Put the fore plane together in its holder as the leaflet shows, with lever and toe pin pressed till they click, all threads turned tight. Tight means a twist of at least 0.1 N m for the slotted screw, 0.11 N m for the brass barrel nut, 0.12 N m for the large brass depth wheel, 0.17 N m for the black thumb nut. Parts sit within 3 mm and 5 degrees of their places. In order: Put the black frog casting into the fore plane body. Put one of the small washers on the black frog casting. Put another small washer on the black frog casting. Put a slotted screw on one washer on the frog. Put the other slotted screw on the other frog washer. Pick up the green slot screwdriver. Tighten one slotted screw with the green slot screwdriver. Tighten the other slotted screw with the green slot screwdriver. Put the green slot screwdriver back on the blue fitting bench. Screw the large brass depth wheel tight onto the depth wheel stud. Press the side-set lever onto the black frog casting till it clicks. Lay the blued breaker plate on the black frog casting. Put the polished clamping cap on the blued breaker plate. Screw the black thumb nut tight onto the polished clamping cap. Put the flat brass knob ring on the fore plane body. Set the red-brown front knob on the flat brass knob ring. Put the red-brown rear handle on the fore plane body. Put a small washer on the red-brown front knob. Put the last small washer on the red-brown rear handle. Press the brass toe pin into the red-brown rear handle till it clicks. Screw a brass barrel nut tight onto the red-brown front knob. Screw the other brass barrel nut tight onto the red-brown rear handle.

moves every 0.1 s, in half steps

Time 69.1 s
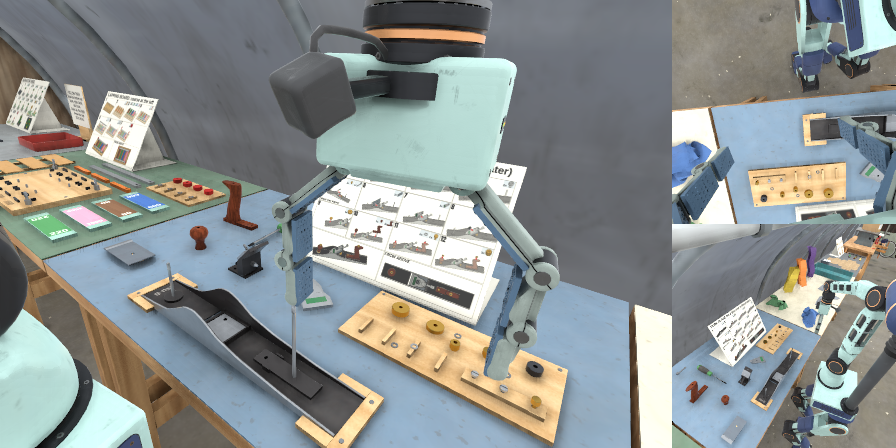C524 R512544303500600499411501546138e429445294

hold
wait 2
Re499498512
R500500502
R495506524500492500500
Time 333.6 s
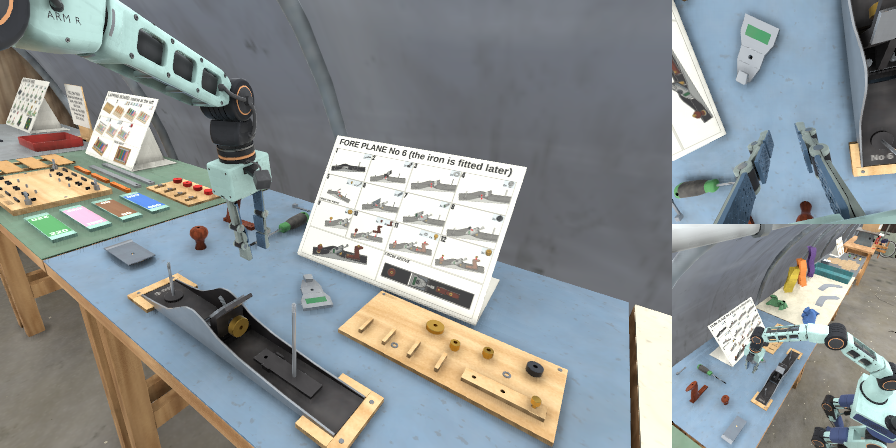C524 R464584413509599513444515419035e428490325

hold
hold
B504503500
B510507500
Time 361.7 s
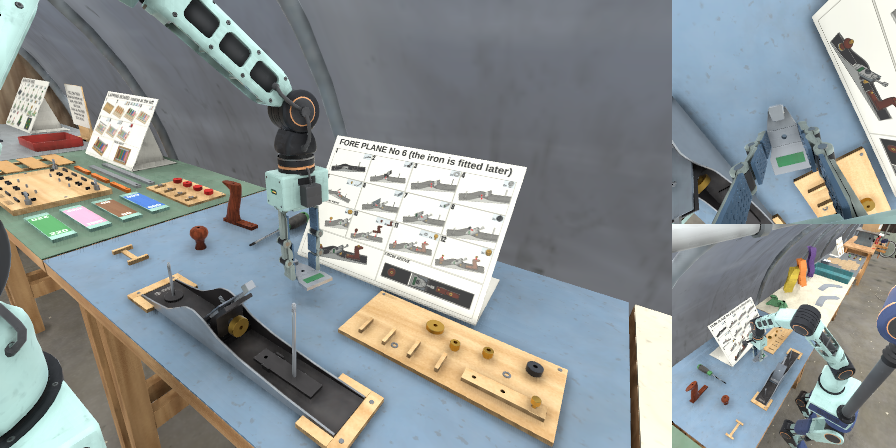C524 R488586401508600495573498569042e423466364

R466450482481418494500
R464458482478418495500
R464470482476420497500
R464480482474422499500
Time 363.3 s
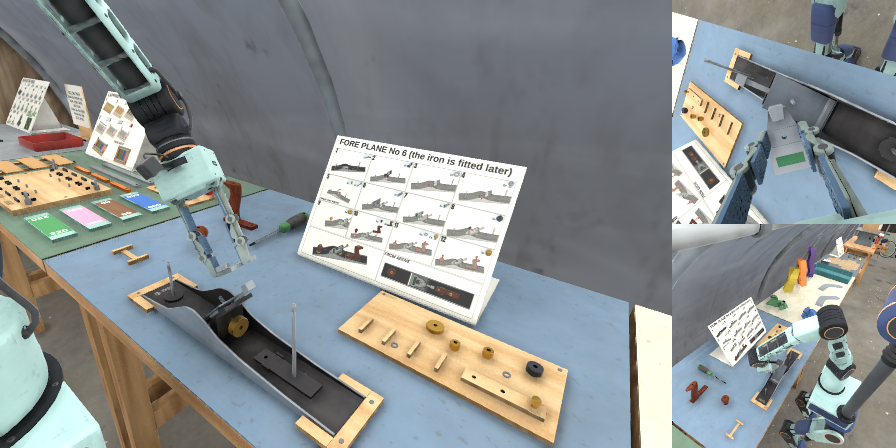C524 R458577385546582465411542480042e408457349

R466512482452436516500
R466516482450438516500
R468514484452446516500
R471512487458454517500
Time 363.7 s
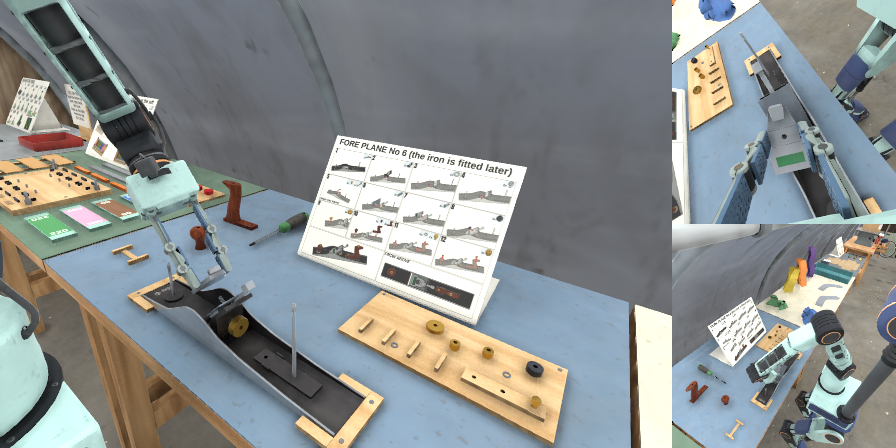C524 R450580381555573459430514430042e405461354

R483508492470468513500
R493504495
R498500498498498502500
hold
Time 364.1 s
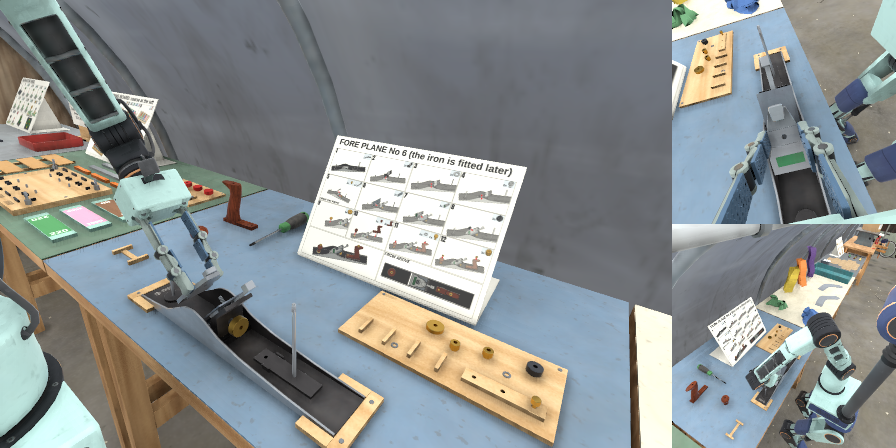C524 R448581380557571458440500420042e405462356

hold
R520500486500500500500
R537502474500498502500
R535504476e507492493
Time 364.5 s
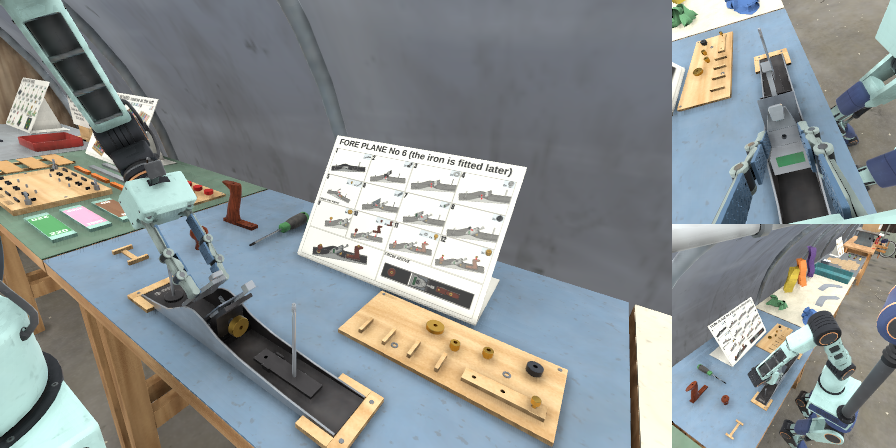C524 R452582377556571458441499419042e407461354

R522506485
R513508490
R509508493
hold
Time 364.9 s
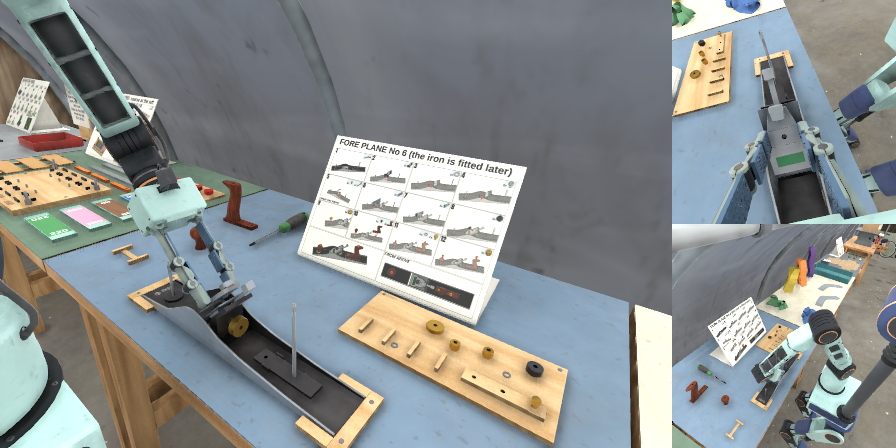C524 R456584374556571458441499419042e407461355

R500500500
hold
hold
R504504497
R507508495
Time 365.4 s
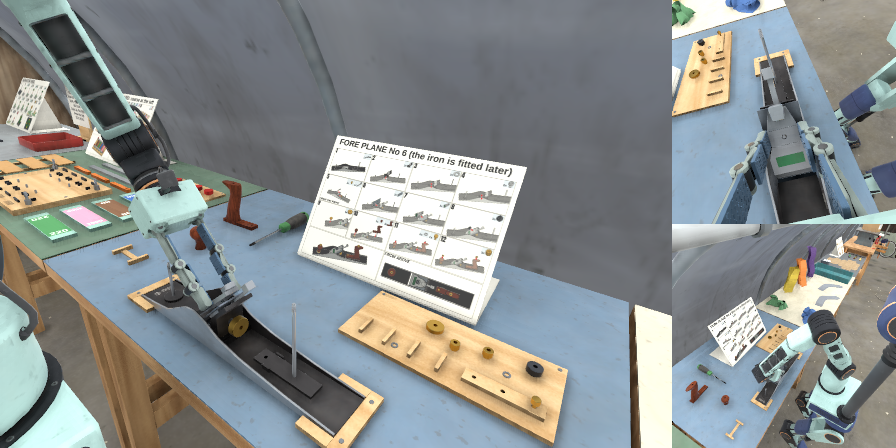C524 R457585374556571458441499419042e407461355

R507508495
R504504497
R502502498
R502500498
hold
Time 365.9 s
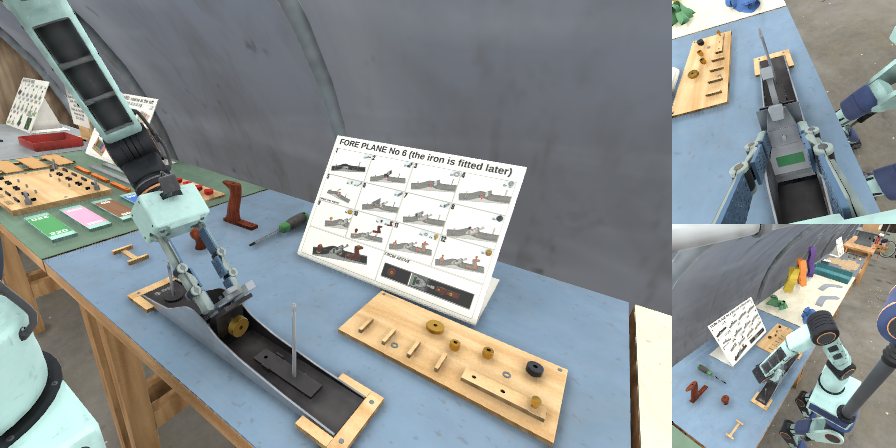C524 R457585373557571458441499419042e407462356

hold
R502502498500500500512
hold
hold
hold
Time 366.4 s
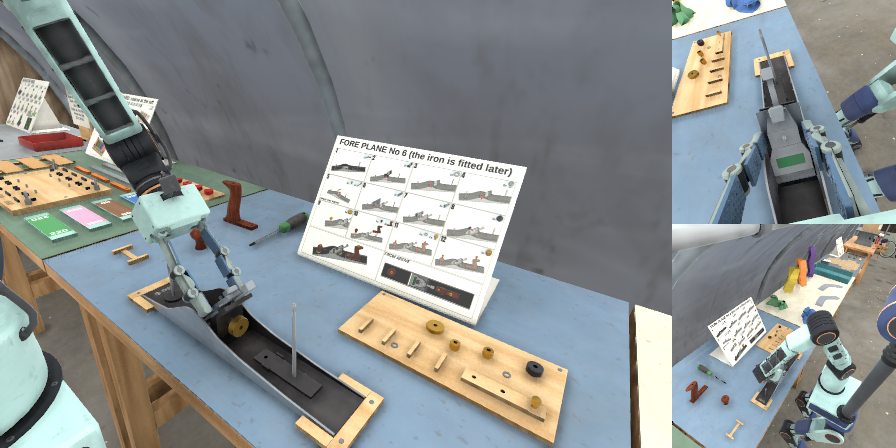C524 R458586373557571458441499419054e407462356

hold
hold
R490476515
R488450529502500502500
R514434534503500504500
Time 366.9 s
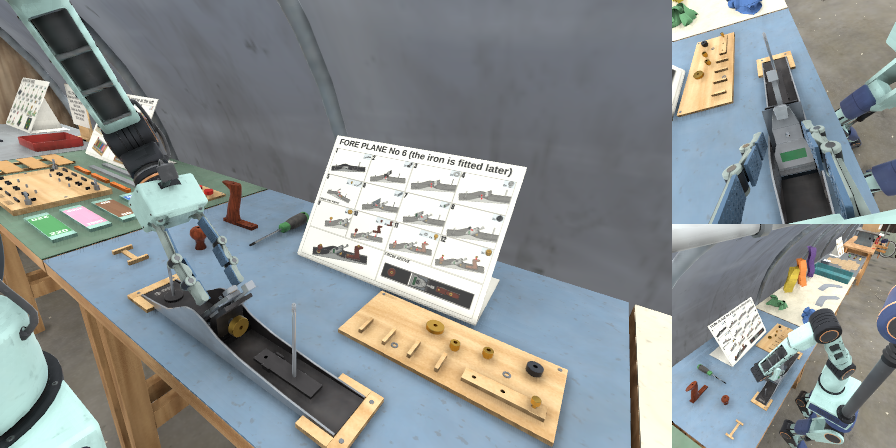C524 R456582375557571459441500419054e408459353

R546426536503500506500
R572432525505500509500
R584444508509500511500
R591470481510500513500
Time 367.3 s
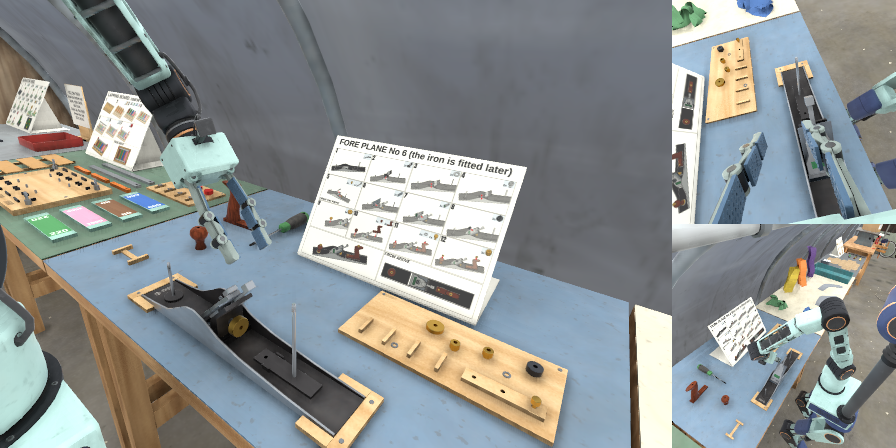C524 R470565381551577462441499419054e417453344

R592494459512500514500
R593508447512500516500
R591514444514500516500
R591516446514500516500
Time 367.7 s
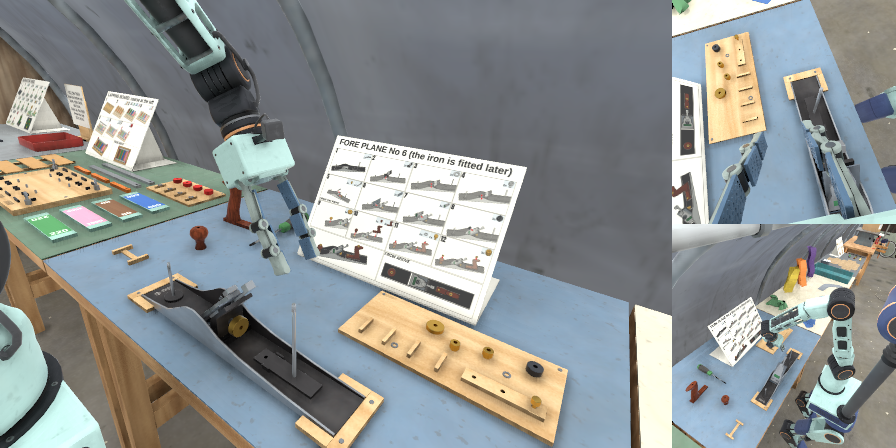C524 R491566370540586469441499419054e427449335

R590516452512500514500
R596518459512500514500
R601520466512500514500
R600520474512500514500
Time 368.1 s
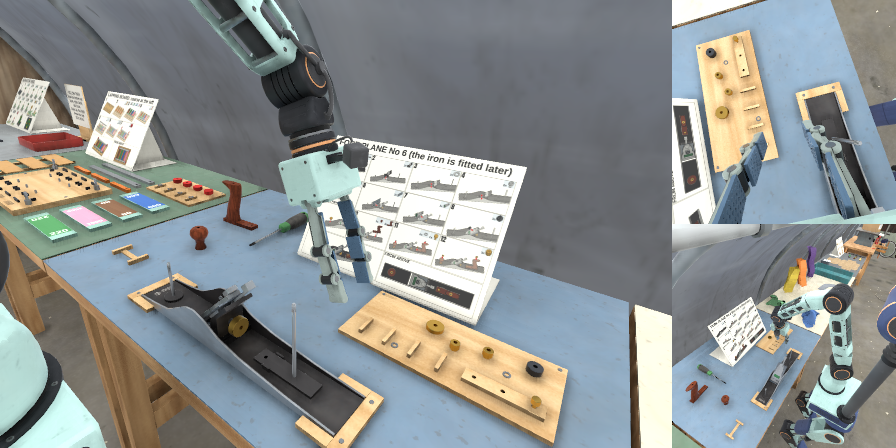C524 R512570361529593477441499420054e437451335

R601520482512500514500e567526526
R606522487513500512500
R604522492511500511500
R608522493511500511500
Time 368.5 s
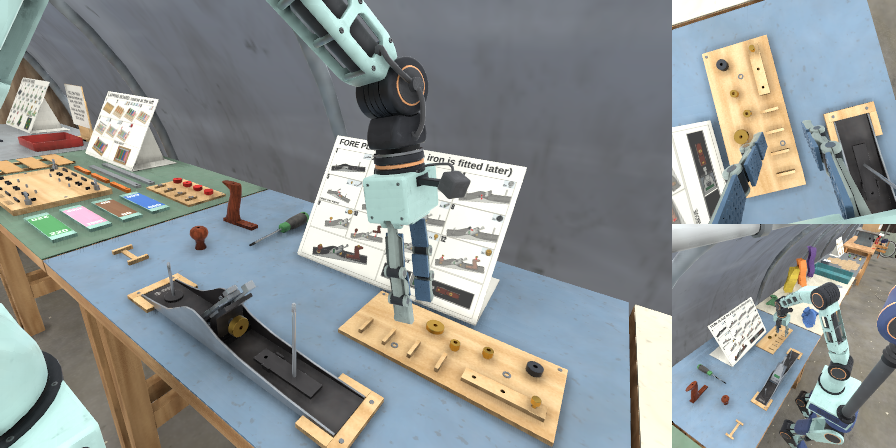C524 R535575357518597485440499420054e454458340

R605524494511498511500
R605524494511498511500
R603522496513500512500
R605522494513500512500
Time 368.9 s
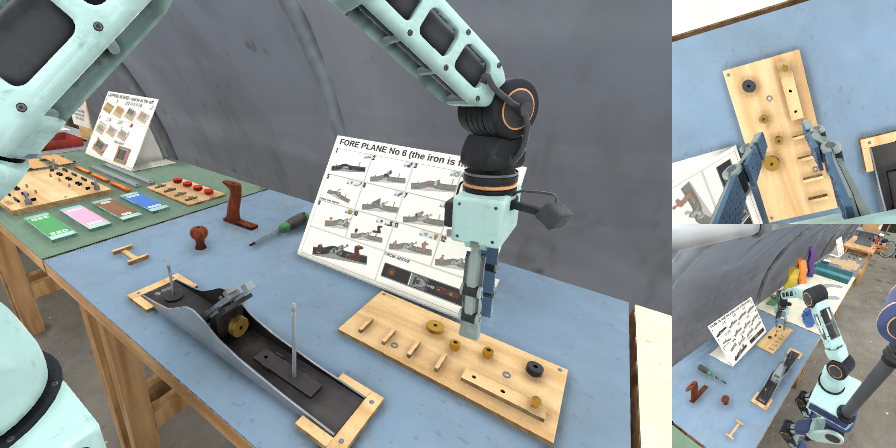C524 R558580356508599493440499420054e476471340

R603522494511500511500
R583520498509500509500
R559514499507500505500
R532508498
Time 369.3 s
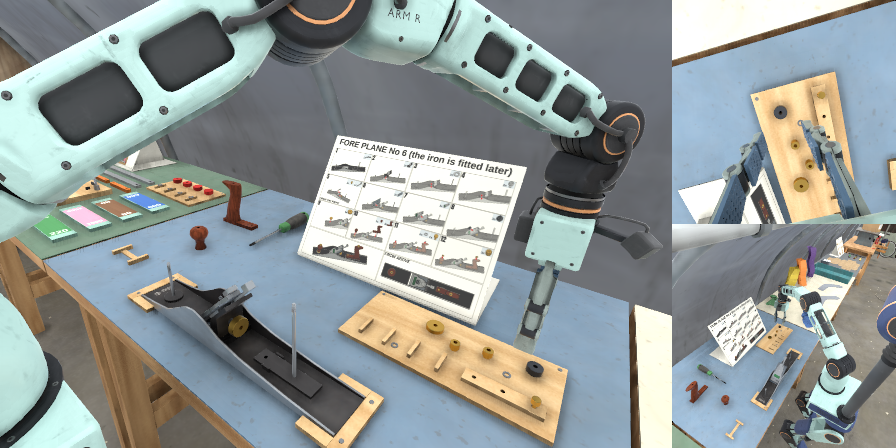C524 R577584355500600499440499420054e494490336

hold
hold
R500498502
R500500500500500500500
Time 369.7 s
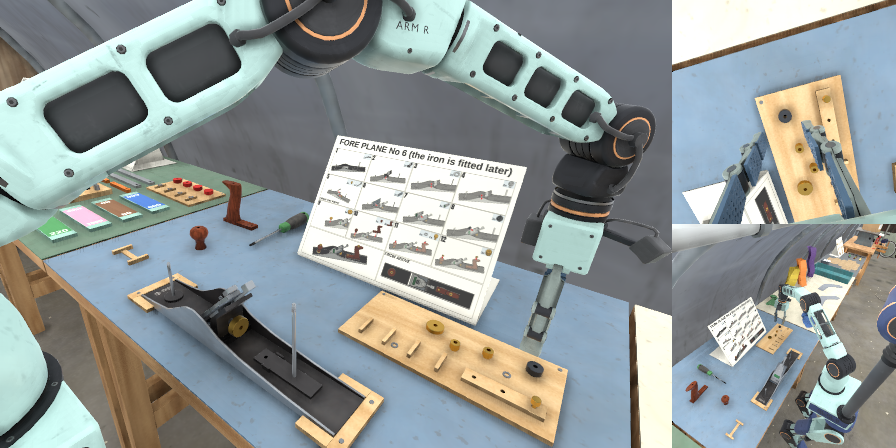C524 R578585355500600500440500420054e495491336

R500500500
hold
R502502500500500500481
R505518495
R508534487
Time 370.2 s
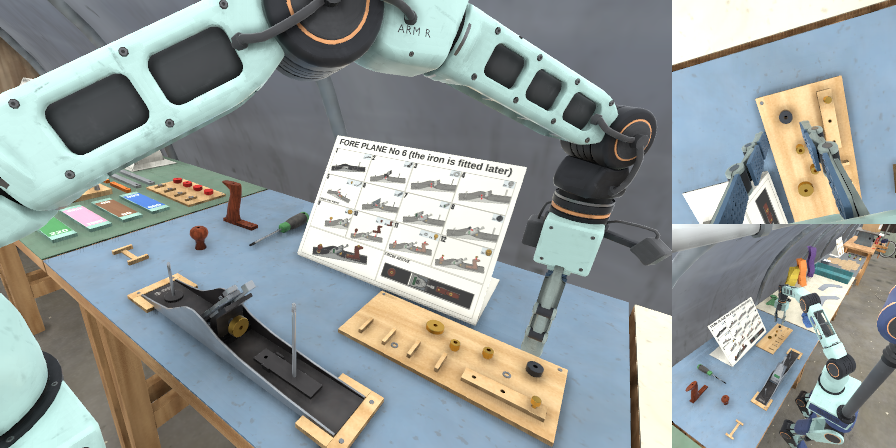C524 R578585355500600500440500420049e496492335

R508544485
R506544487e510520501
R505538493e507518505
R502530498e506514503
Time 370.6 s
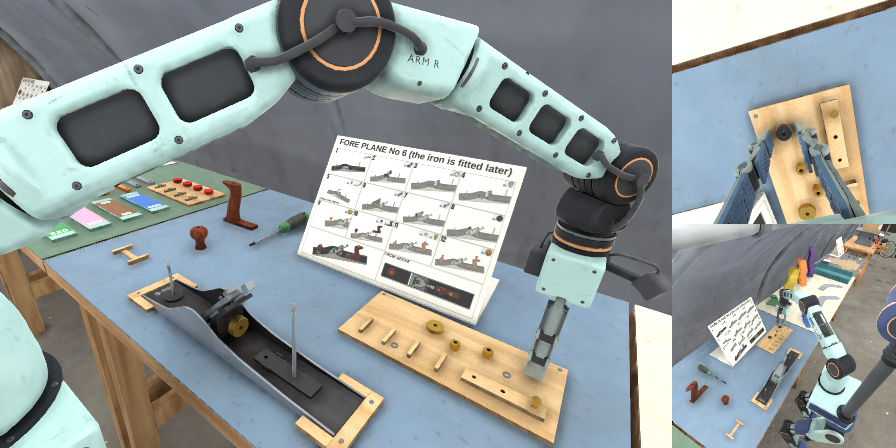C524 R580595352500600500440500420035e498497335

R500514500e502506500
Re500500500
R500500500
hold
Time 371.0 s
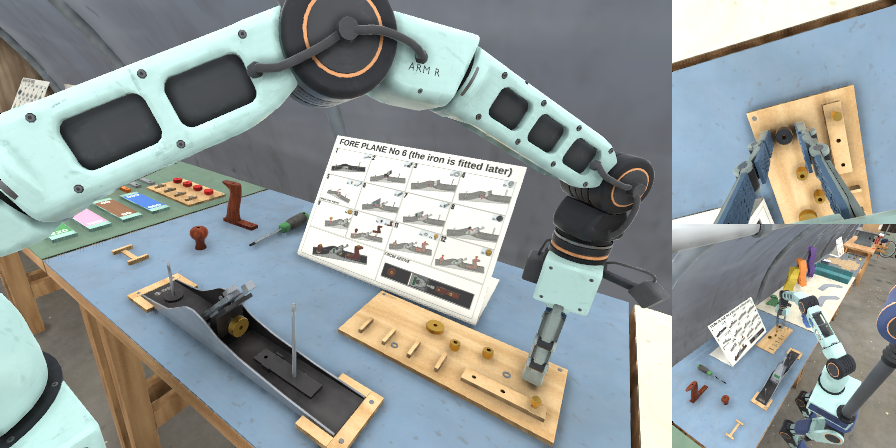C524 R580597352500600500440500420035e499497335

R500500500500500500465
hold
R500500500
hold
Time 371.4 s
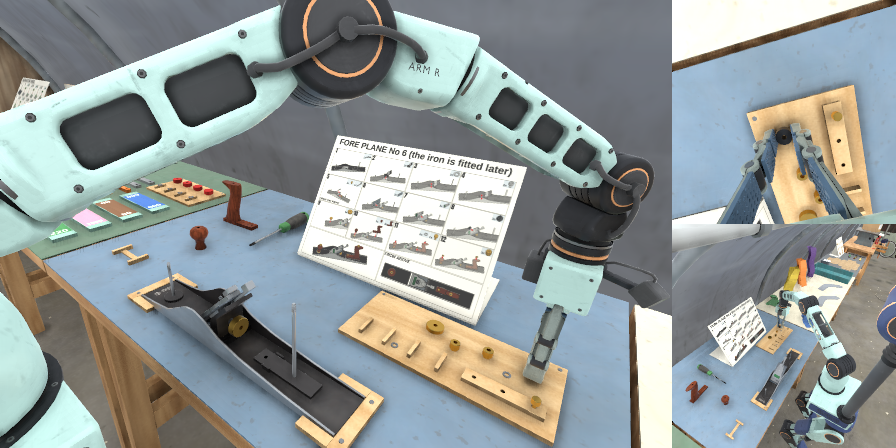C524 R580597352500600500440500420023e499497335

hold
hold
R500496500
R493476505
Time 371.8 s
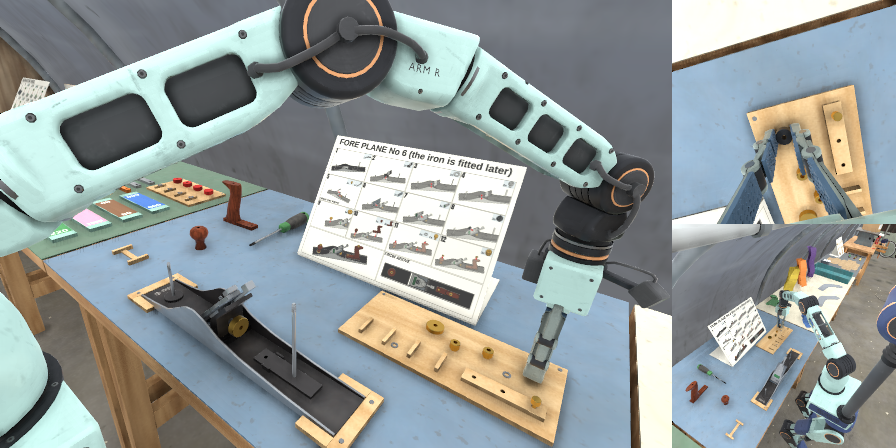C524 R580597352500600500440500420022e499497335

R484452512498500496500
R469432524495500491500
R454424535491500491500
R445420540489500491500
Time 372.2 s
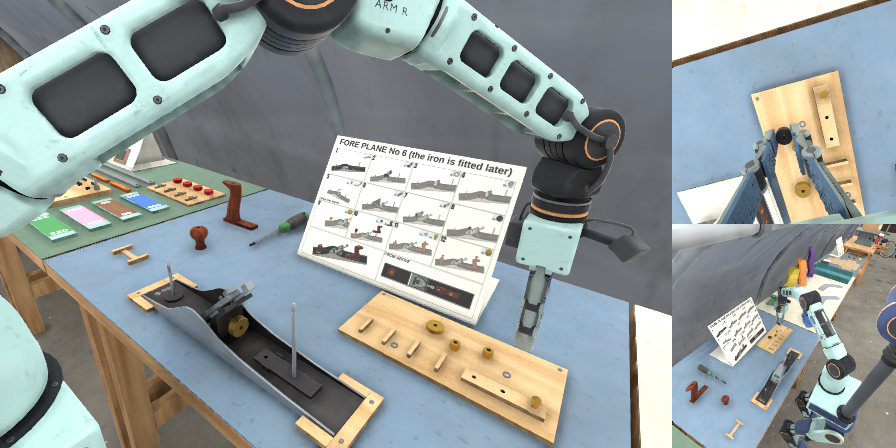C524 R575586355505600498440501420022e489484339

R443420539489500489500
R435428537489500489500e416436528
R426438533489500489500e410440526
R412454530487500488500
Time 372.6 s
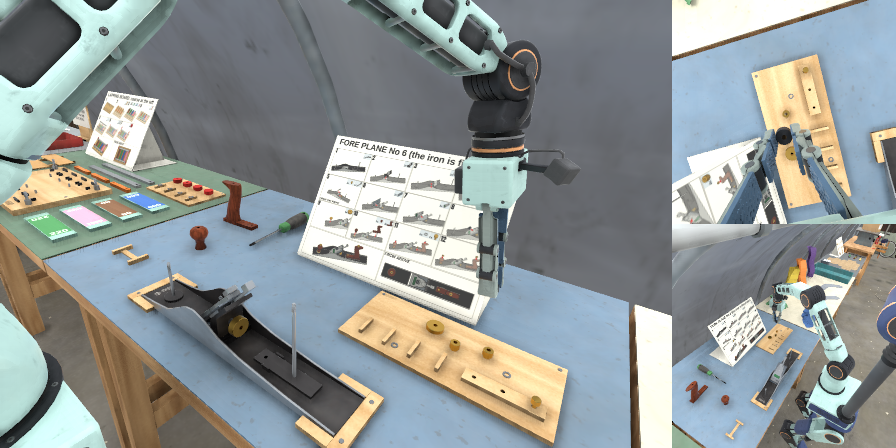C524 R561570364515598491441501420022e470469344

R402468525487500488500
R397484518489500489500
R396494514489500489500
R396498510489502491500
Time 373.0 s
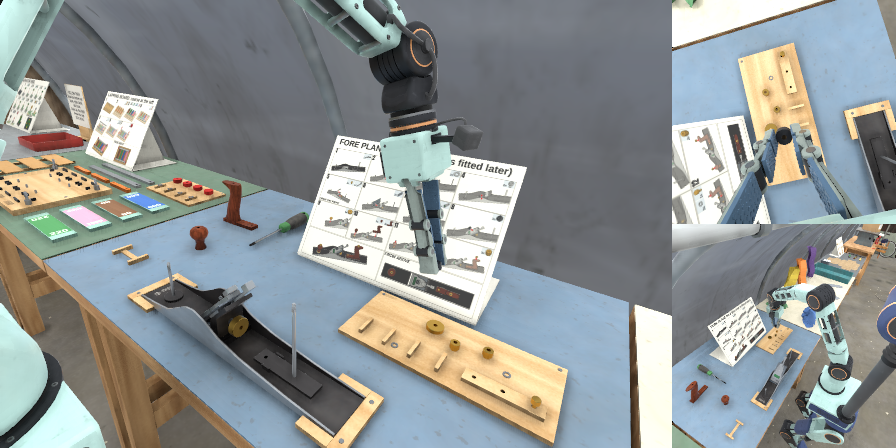C524 R537563369526595482441501419022e450458343

R394500511489502491500
R396500512489500491500
R396502512489500491500
R398500510491502491500
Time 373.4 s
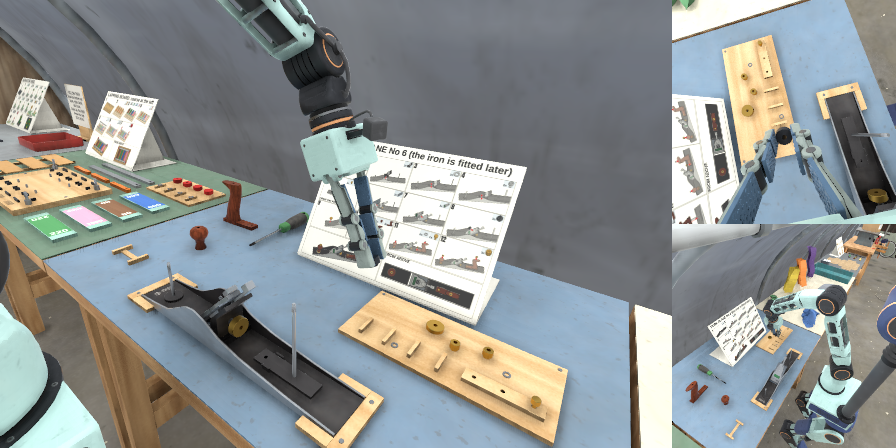C524 R517563371533591476441501419022e435452339

R396500510491500491500
R394500511489500489500
R398500512489502489500
R398500512489502491500
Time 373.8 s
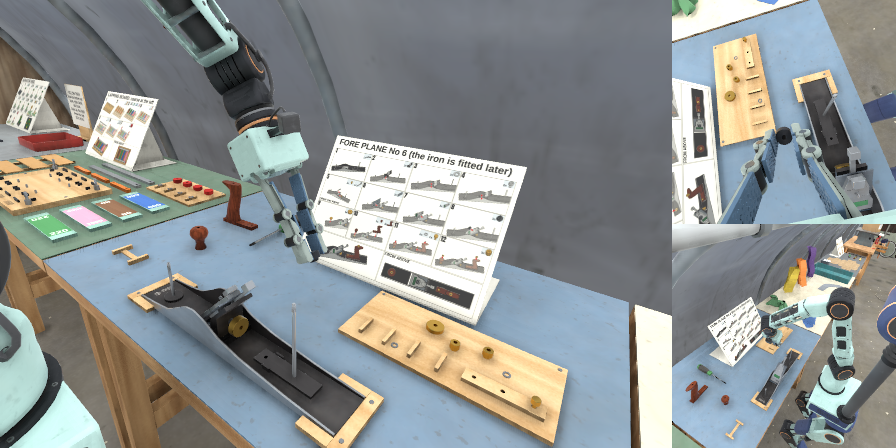C524 R491563374543585470441501419022e425450335

R394500511489500491500
R396500512489500491500e460504511
R398504510489502489500
R402516510489502489500
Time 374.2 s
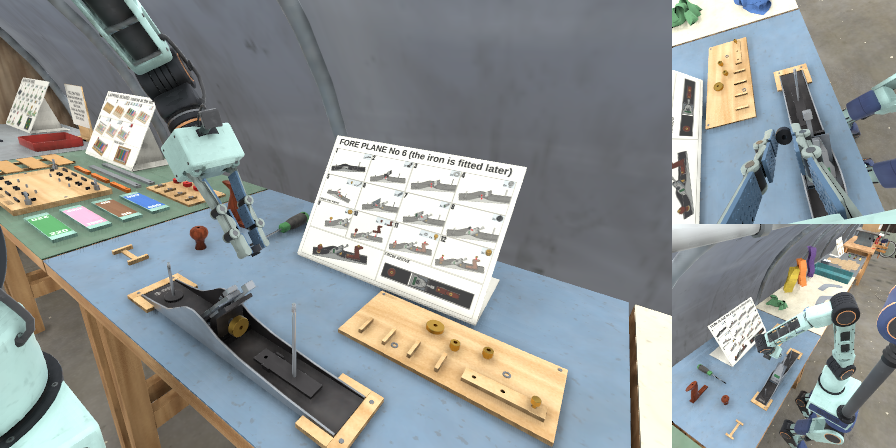C524 R470563376549580465441501419022e417451337

R406534511489500489500
R426558509491500491500
R453576504493502493500
R480574502496502498500
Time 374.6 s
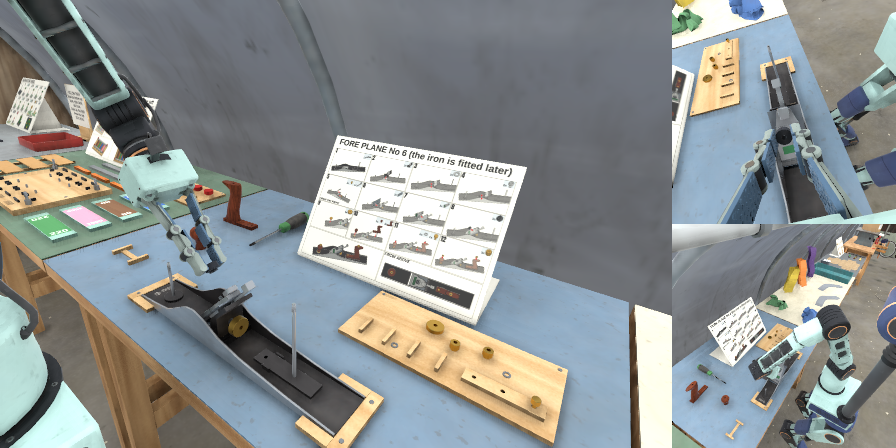C524 R452573378556572459441500419022e407458350

R492558501500500500500
R498530500
R500508500500500500500
hold
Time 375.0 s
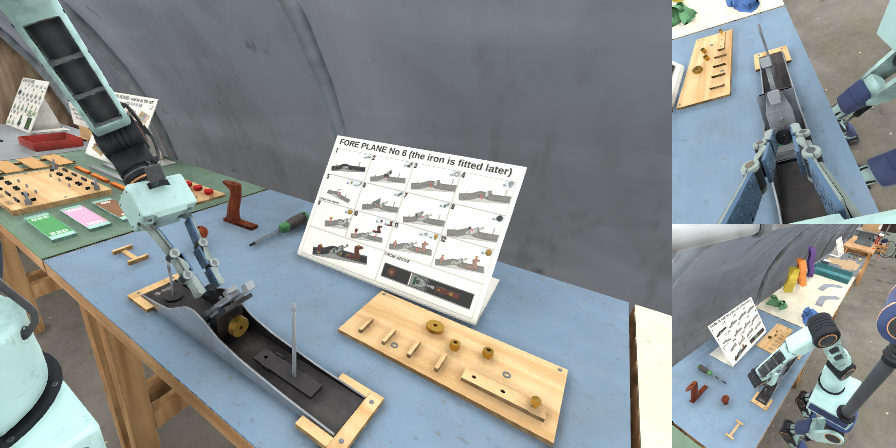C524 R450583378557571458441500420022e405462356

R500500500
R502500498498498502500
R507496495489484511500
R513494491478468519500
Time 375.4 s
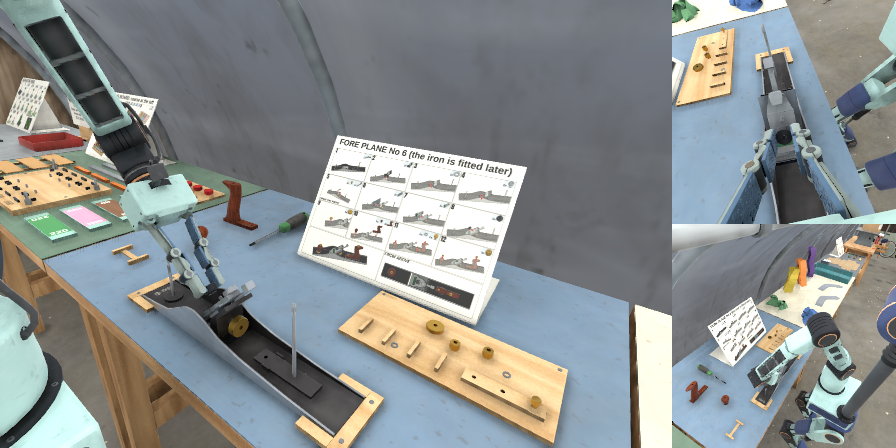C524 R451583378557571458445495417022e406462356

R515492490471462523500
R513494491471466521500
R511500491482480512500e504498498
R509506493494492503500
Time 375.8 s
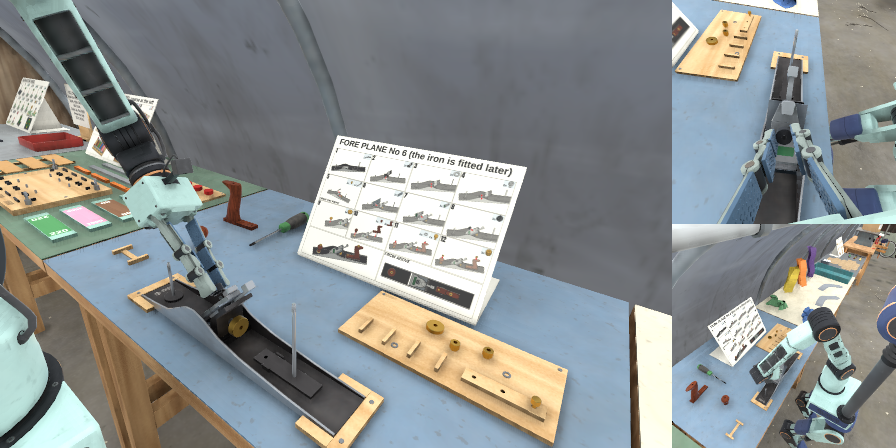C524 R454582376556571458468472410022e409460354

R507508495
R507508495502502498500
R504504497511514493500
R502502500520526484500
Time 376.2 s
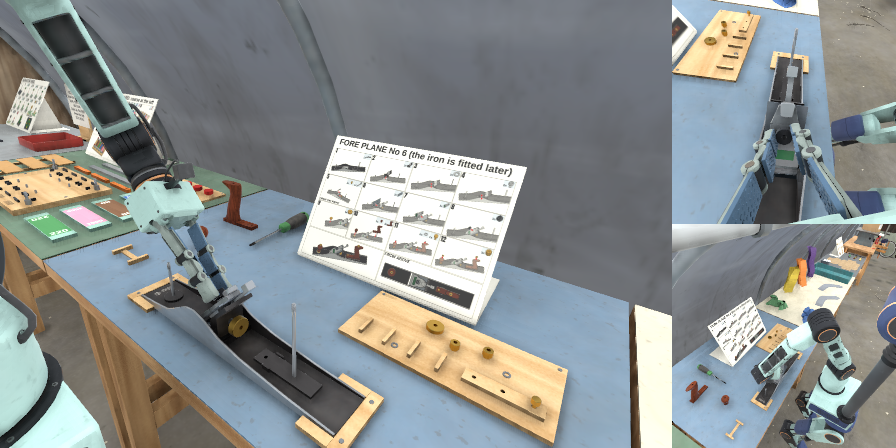C524 R455583375557571458467473410022e409461355

R502502500529536477500
R502502500531540476500
R502502500522528483500
hold
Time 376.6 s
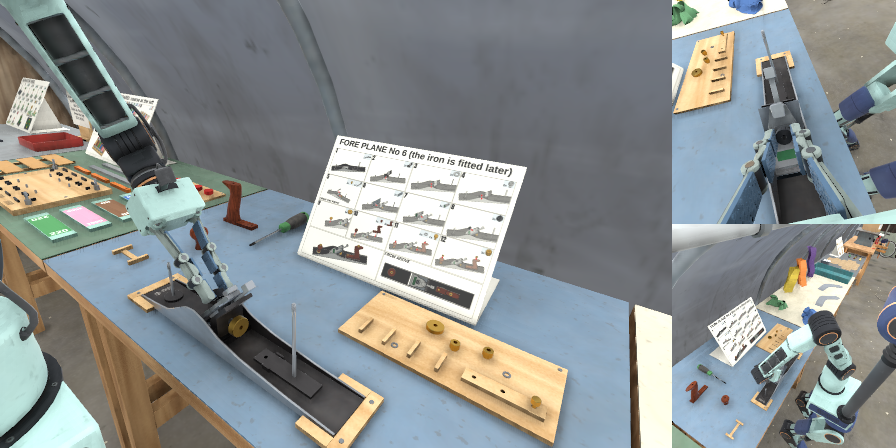C524 R455583375557571458441499419022e406461355

hold
R502500500500500500510
hold
R503500504
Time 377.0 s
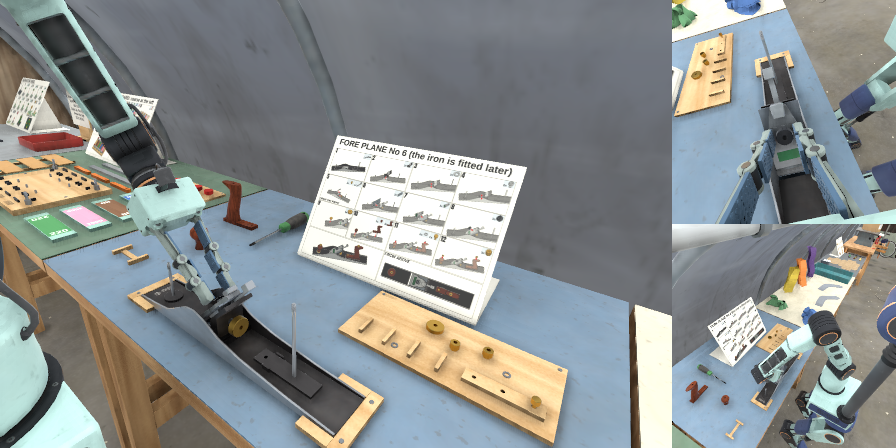C524 R455583375557571458441500419029e406461355

R503502508
R493512511
R482522512500500500492
R481518504
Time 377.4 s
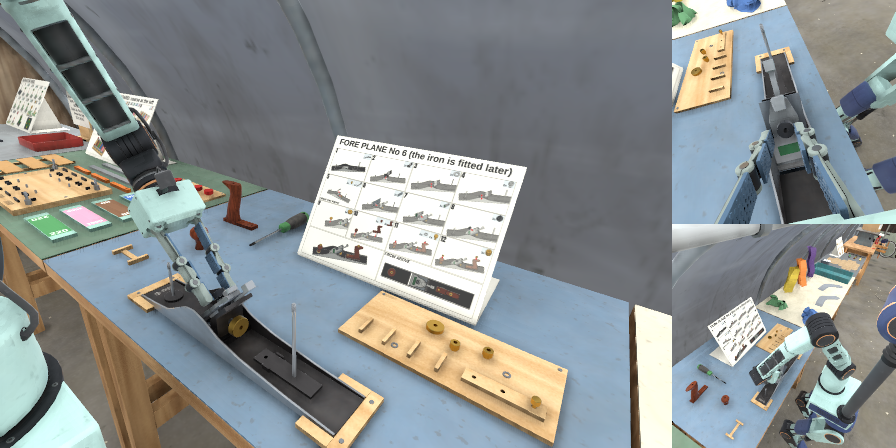C524 R454586377557571458441500419032e405463358

R489502491
R513474477
R534456472
R533466480
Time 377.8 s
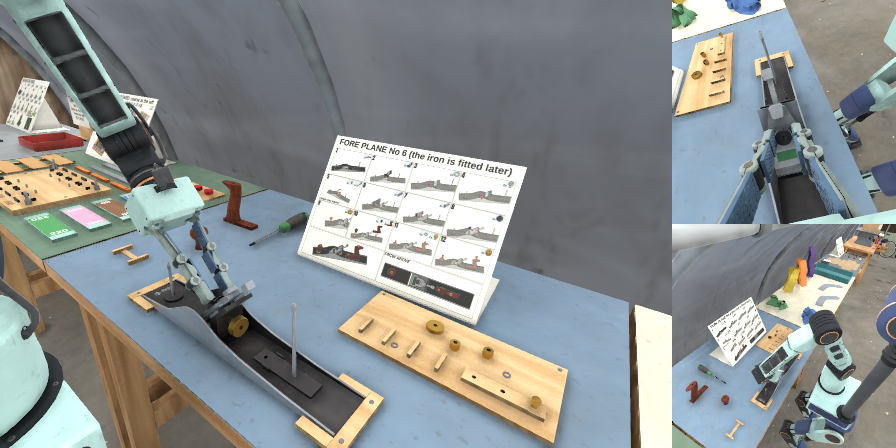C524 R456582374557571459441500419025e407460353

R516492502
R487524525
R466544528
R469536522
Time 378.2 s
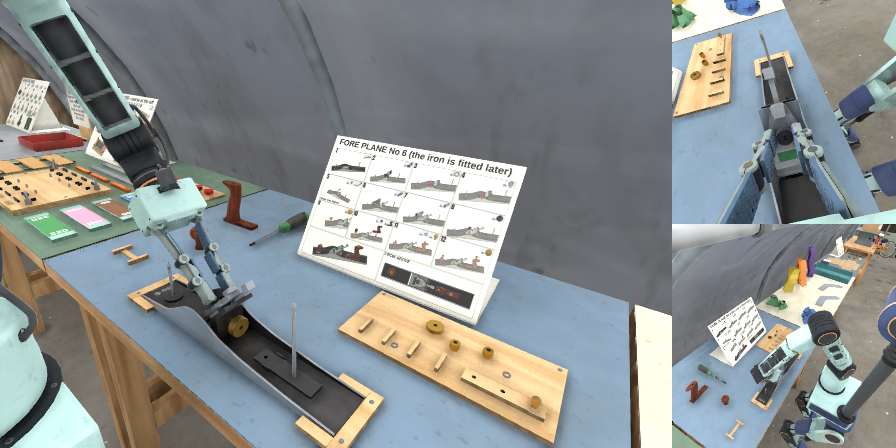C524 R455585376557570457440499420025e406463357

R486510500
R513476479
R534456472
R530468481
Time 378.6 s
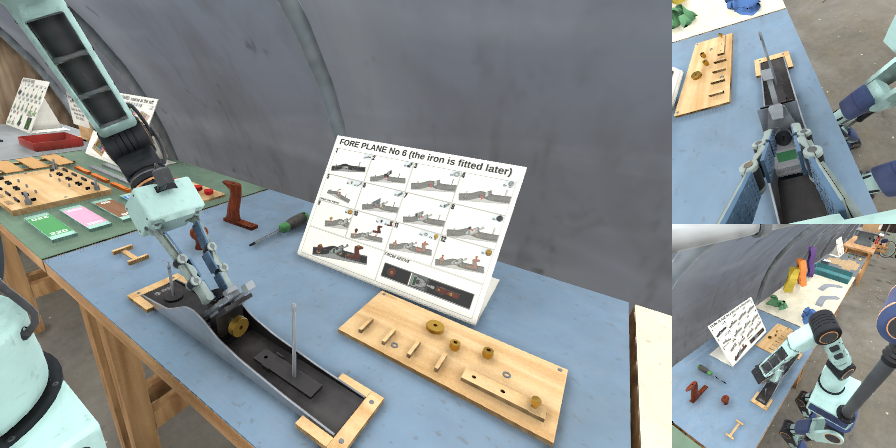C524 R456582374557571458441500419024e407460353

R514492502
R487524523e481522528
R466544528
R469536522
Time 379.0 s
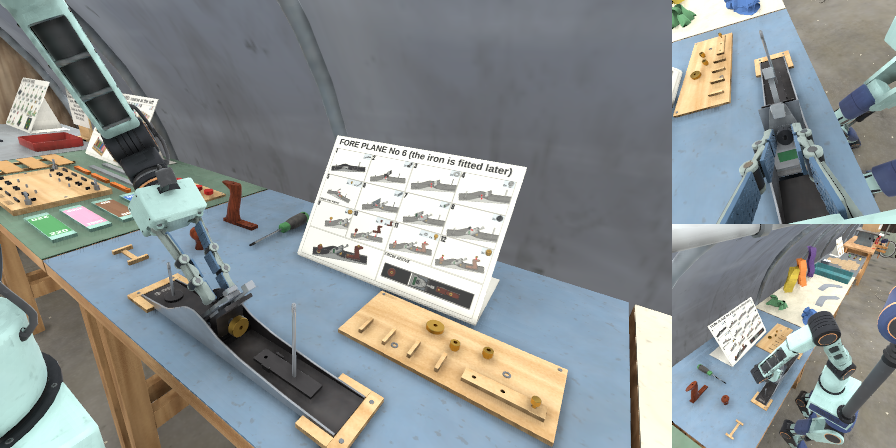C524 R455585376557570457440499420025e405463357

R486510500
R513476477
R534456472
R530466481
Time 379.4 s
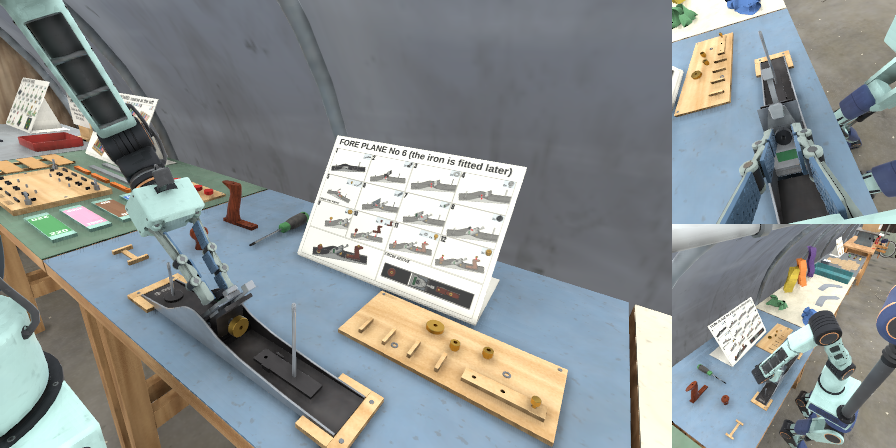C524 R456582373557571458441500419024e407460353

R516492502
R487526525
R466544530
R469536521
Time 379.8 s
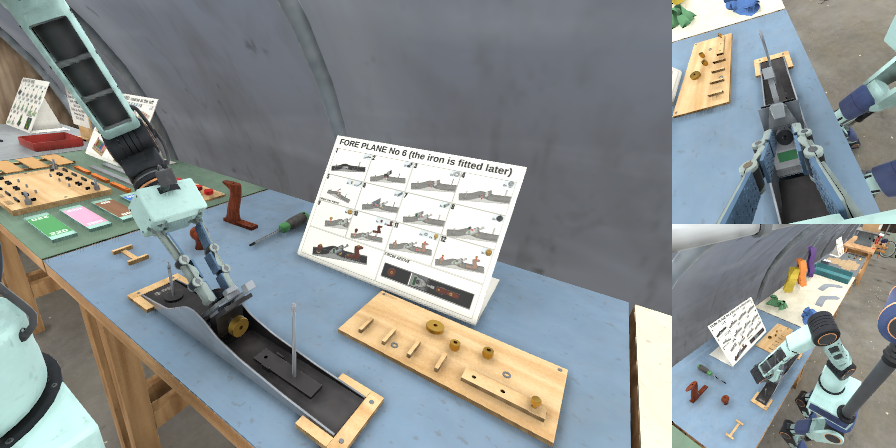C524 R455585376557570457440499420025e405463357

R486510498
R513476477
R534456472
R530468483
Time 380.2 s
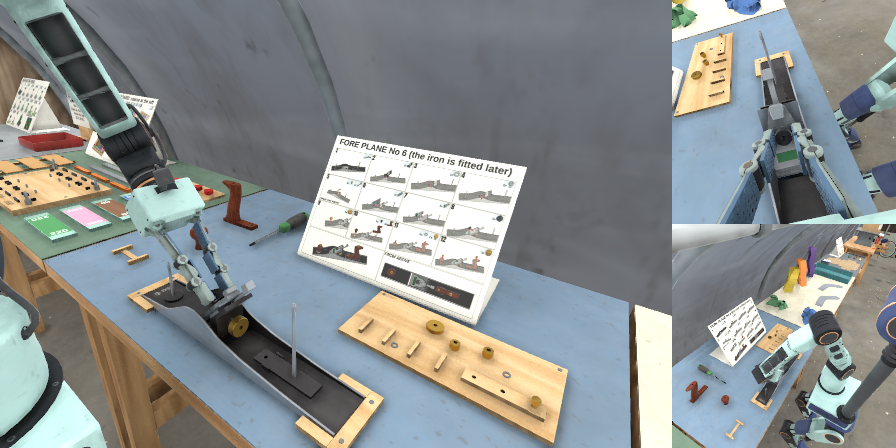C524 R457582373557571458441500419024e407460353

R514492504
R487524525
R466544528
R469536521
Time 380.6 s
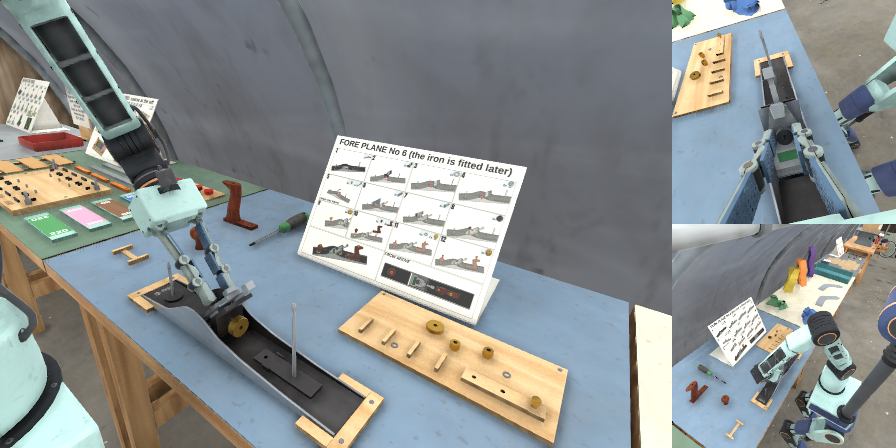C524 R456584375557570457440499420025e406463357

R486510498
R513476477
R534456472
R530466481
